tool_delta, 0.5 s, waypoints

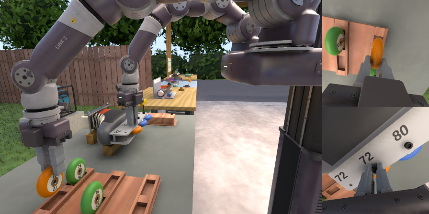R -119 231 665, 1 100 0, 62 0 79, 12. L -270 247 379, -1 100 0, -98 0 20, 23. Base. Camera 353, -1 25 97, 100 2 0

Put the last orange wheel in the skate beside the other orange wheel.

R499499500501500639488 L495430444468508491477
